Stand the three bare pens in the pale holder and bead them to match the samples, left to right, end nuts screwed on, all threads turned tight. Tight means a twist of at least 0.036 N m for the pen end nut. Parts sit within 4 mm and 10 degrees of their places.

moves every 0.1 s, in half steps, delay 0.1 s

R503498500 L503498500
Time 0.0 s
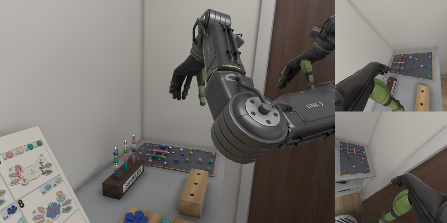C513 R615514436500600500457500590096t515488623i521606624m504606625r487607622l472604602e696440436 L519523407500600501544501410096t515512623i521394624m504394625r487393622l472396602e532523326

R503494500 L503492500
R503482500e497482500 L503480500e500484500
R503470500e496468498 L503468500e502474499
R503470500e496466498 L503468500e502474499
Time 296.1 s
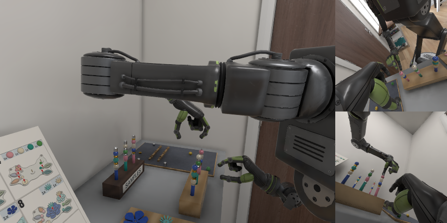C513 R549586411406526520479405522015t515526625i515568625m507543574r490540566l478539560e672583382 L519559419500600500400500504039t515492620i516420612m507456574r490460566l479461559e468506356

L454518548503464500500t501489489i501510498
L454520548503464500500t501489495e501500502
L455522547500464500500t501490498i501505500
L455522547501464502500t500494500i500501500
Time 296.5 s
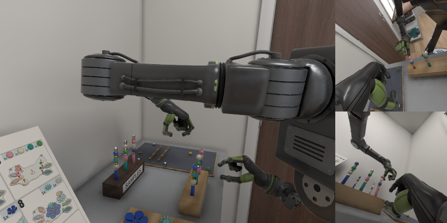C513 R550586411406526520479405522015t515526625i515568625m507543574r490540566l478539560e672583382 L509564430501600500403501476020t517479607i517431608m507456574r490460566l479461559e468507356

L457524546501464502500t500501499i501502499m500500499r500500499l500500499
L457524546501464502500t500502500i500503500m500500501r500500501l501500500
L457526546501464502500t500499500l500500501
L457526546501462502500t501497500m500500501r500500501l500500501
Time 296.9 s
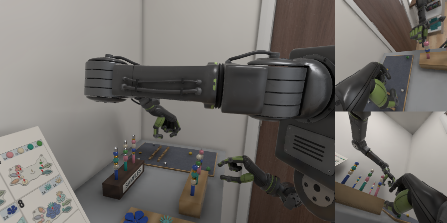C513 R550586411406526520479405522015t515526625i515568625m507543574r490540566l478539560e672583382 L500569440500600500411500454017t517477606i518434607m507456574r490460565l479461559e468509359

L458528545501464502500t501495500
L458530545501464502500t500499499i500502499m500500499r500500499l500500499e506504523
L458530545501464502500t500498499i501503499m500500497r500500497l501500497
L458530545501464502500t500500499i500501500m499500500r500500499l501500500
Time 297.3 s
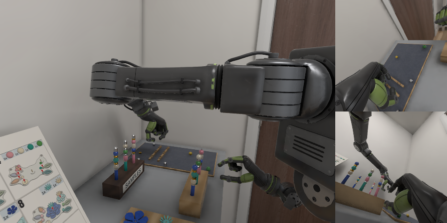C513 R550586411406526520479405522015t515526625i515568625m507543574r490540566l478539560e672583381 L488577452500600500430500428012t517473606i518436607m507457574r490460566l478461559e470510364

L457532543501464502500t500498499i500502499m500500499r500499498l500500499
L457534543501464502500t500499501i499498501m500500502r500500502l500500501
L460534544501464502500l500500501
L462532543501464502500
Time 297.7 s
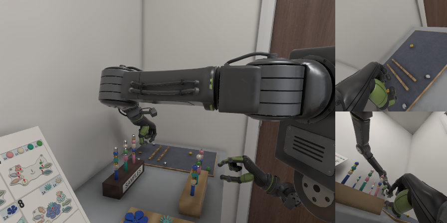C513 R550586411406526520479405522015t515526625i515568625m507543574r490540566l478539560e672583381 L478584462500600500452500412010t517471606i518436608m506457574r490460565l479461559e472514370

L469526532501470502500
L479518522501480502500
L491508511501490502500
hold
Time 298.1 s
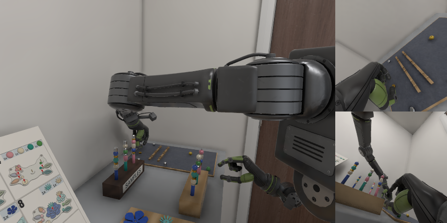C513 R550586411406526520479405522015t515526625i515568625m507543574r490540566l478539560e672583381 L472590468500600500470500405010t517471607i517435608m506457574r490460566l479461560e476517377

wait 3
L502496499
hold
hold
L493520507e514514519
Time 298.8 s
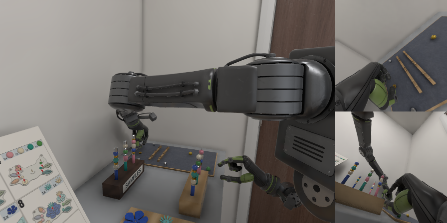C513 R550586411406526520479405522015t515526625i515568625m507543574r490540566l478539560e672583381 L471590469500600500471500404010t517471607i517435608m506457574r490460566l479461560e476517377

L483540515499500498500e528532539
L490542510
L500532503
L502520499
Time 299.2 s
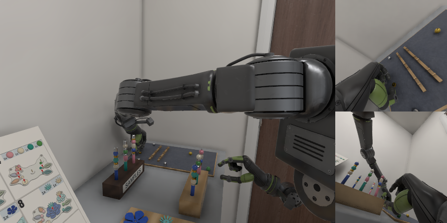C513 R550586411406526520479405522015t515526625i515568625m507543574r490540566l478539560e672583381 L469596471500600500471500404010t517471607i517435608m506457574r490460566l479461560e480522382

L503508498
L502504496
hold
hold
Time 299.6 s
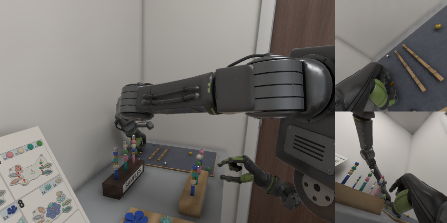C513 R550586410406526520479405522015t515526625i515568625m507543574r490540566l478539560e672583381 L469600471500600500471500404010t517471607i518435608m506457574r490460566l479461560e481524383

L502498496t500495500i500505501
L502494496
L502494496
Lt500498500i501506500
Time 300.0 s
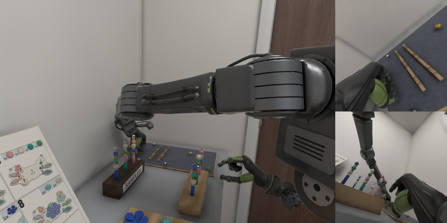C513 R550586411406526520479405522015t515526625i515568625m507543574r490540566l478539560e672583381 L469599471500600500471500404005t517468607i518438608m506457574r490460566l479461560e481524383

Li501506500
Lt500499500i501506500
Lt500501499i500501499r500500499
Lt501498498i501502497m500500497r500500497l500499498
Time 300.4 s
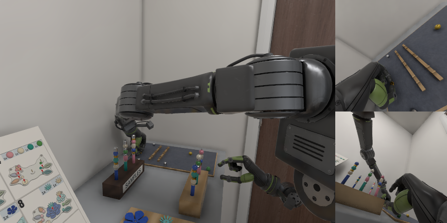C513 R550586411406526520479405522015t515526625i515568625m507543574r490540566l478539560e672583381 L469599471500600500471500404002t517467607i519444609m506457574r490460566l479461560e481524383

L503498498l501500497
L503496498t501496498i501504498m500500497r500500497l501500497
L503492498t500497499m500500497r500500497l501500497
L502484499m500500497r500500497
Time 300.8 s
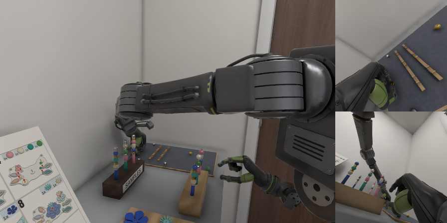C513 R550586411406526520479405522015t515526625i515568625m507543574r490540566l478539560e672583381 L469599471500600500471500404001t518466606i519443608m506457571r490460563l479461557e481524382

L502474499m500500497r500500497l500500498
L506468495m500500497r500500497l500500498
L519464482500510500500
L534464468500522500500m500500497r500499498l500499498
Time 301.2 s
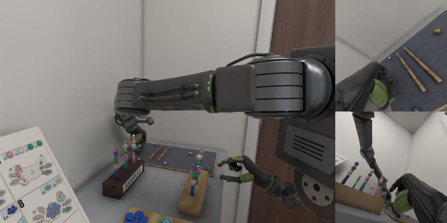C513 R550586411406526520479405522015t515526625i515568625m507543574r490540566l478539560e672583381 L469594470500600500470500405001t518466606i519444608m506456567r490460559l479461554e479521381

L544460456500530500500
L551456451500534500500
L551454448500536500500m500499499r499498499l500499499e480474458
L553456447500536500500e483476466
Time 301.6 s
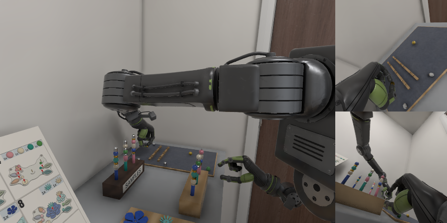C513 R550586411406526520479405522015t515526625i515568625m507543574r490540566l478539560e672583381 L479586461500600500449500414001t518466606i519444608m506456565r490459558l479460552e473516372

L556458447499536498500e486480463
L556458447499536498500e488486467
L555460446499536498500e490488473
L555460446499536498500
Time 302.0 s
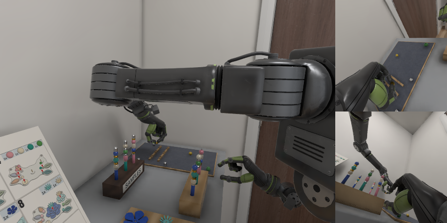C513 R550586411406526520479405522015t515526625i515568625m507543574r490540566l478539560e672583382 L490577449499600501427500431001t518466606i519444608m506456564r490458557l478459552e470511364

L556464445499536498500
L556464447499536498500
L556466447499536498500
L556468445499536498500
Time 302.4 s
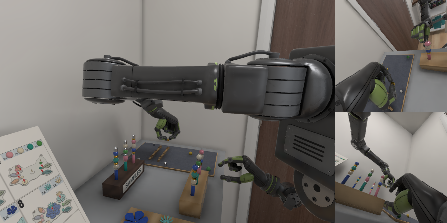C513 R550586411406526520479405522015t515526625i515568625m507543574r490540566l478539560e672583382 L501570439500600500413500450001t518466606i519444608m506456564r490458557l478459552e468509358

L558470443500536500500
Re500500503 L558470443500536500500e499488491
L558472443499536498500
L558474443497536500500
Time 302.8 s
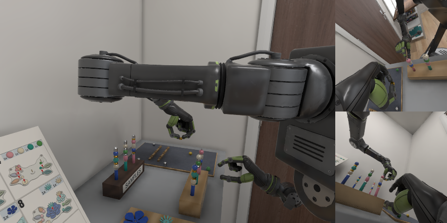C513 R550586411406526520479405522015t515526625i515568625m507543574r490540566l478539560e672583382 L514564425500600501402500479001t518466606i519444608m506456564r490458557l478459552e467507354

L558476443497536500500
L557476446499534498500
L547482456500528500500
L534486468500520500500
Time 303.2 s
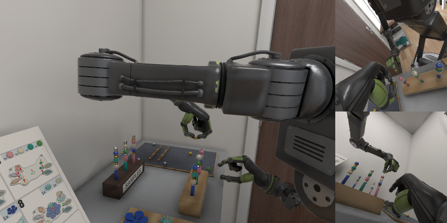C513 R550586411406526520479405522015t515526625i515568625m507543574r490540566l478539560e672583382 L526559414500600500400500505001t518466606i519444608m506456564r490458557l478459552e467506354

L519492482499510498500
hold
hold
L502498499
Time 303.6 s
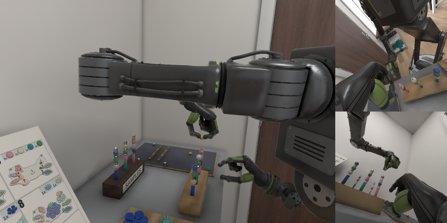C513 R550586411406526520479405522015t515526625i515568625m507543574r490540566l478539560e672583382 L529558410500600500401500512001t518466606i519444608m506456564r490458557l478459552e467506354

hold
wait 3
L505516496
L508532494
L506528495
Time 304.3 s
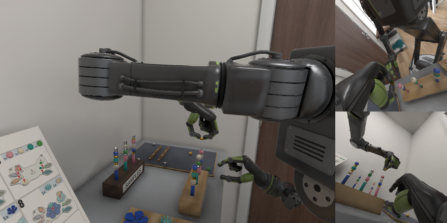C513 R550586411406526520479405522015t515526625i515568625m507543574r490540566l478539560e672583382 L530559410501600500401501512001t518466606i519444608m506456564r490458557l478459552e467507354

L503518498e502500503
L502512499e500496500
L503508498
hold
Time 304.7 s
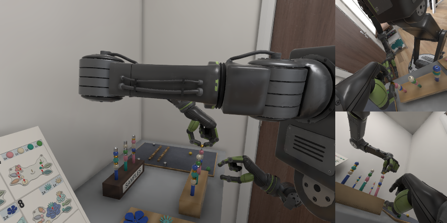C513 R550586411406526520479405522015t515526625i515568625m507543574r490540566l478539560e672583382 L530565410501600500401501512001t518466606i519444608m506456564r490458557l478459552e467507355

hold
L502498499
hold
hold
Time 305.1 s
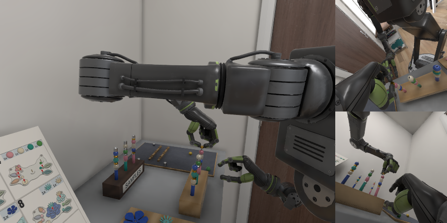C513 R550586411406526520479405522015t515526625i515568625m507543574r490540566l478539560e672583382 L530565410501600500401501512001t518466606i519444608m506456564r490458557l478459552e467507355

L503502498
L502504499
L502504499
L502502499
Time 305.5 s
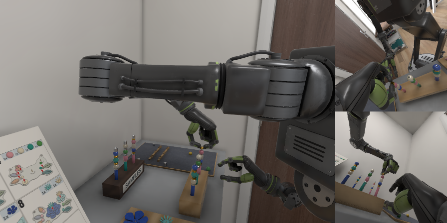C513 R550586411406526520479405522015t515526625i515568625m507543574r490540566l478539560e672583382 L530566410501600500401501512001t518466606i519444608m506456564r490458557l478459552e467508355

hold
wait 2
Lt500498499i500502499
Lt501500500i500501500
Lt500502500i500498500
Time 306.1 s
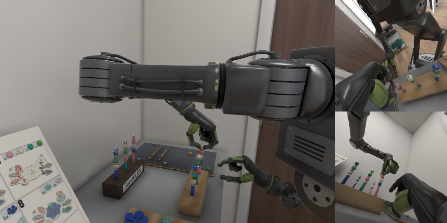C513 R550586411406526520479405522015t515526625i515568625m507543574r490540566l478539560e672583382 L530567410501600500401501512001t518466606i519444608m506456564r490458557l478459552e467508355

Lt500505500i500495500
Lt499507500i499491500m500501502r500500502l500500502
Lt500503500m500501505l500501504
Lt500501500m500500506r500502506l500501503
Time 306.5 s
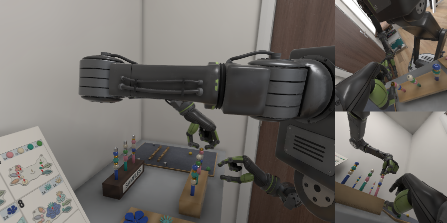C513 R550586411406526520479405522015t515526625i515568625m507543574r490540566l478539560e672583382 L530567410501600500401501512010t518472606i519437608m506456565r490458558l478459553e467508355

Lt500499500i499499500m500500506l501502504
Lm500500505r500500503
Lr500500502l501501503
L503494498r500500502
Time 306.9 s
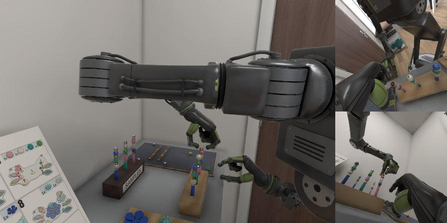C513 R550586411406526520479405522015t515526625i515568625m507543574r490540566l478539560e672583382 L530567410501600500401501512011t518471606i518435608m506457573r490459563l479461557e467508355

L503486498m500500501l500500502
L502470499r500500502
L502448499
L504444499
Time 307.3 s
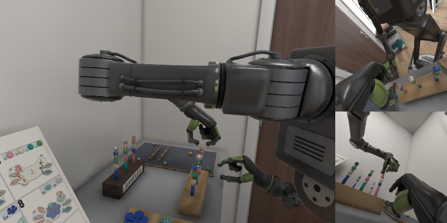C513 R550586411406526520479405522015t515526625i515568625m507543574r490540566l478539560e672583382 L530562410501600500401501512010t518471606i517435608m506457574r490460566l478461559e467507354

L504460499
L502480499
hold
L502496499
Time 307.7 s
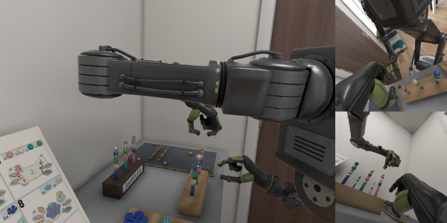C513 R550586411406526520479405522015t515526625i515568625m507543574r490540566l478539560e672583382 L530555410501600500401501512010t518471606i517435608m506457574r490460566l478461559e467505354

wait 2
Lt500501501i500499502m500500501
Lt500507509i499491511m499499510
Lt501519517i501476517m498486535
Lt501532516i502466513m499463547
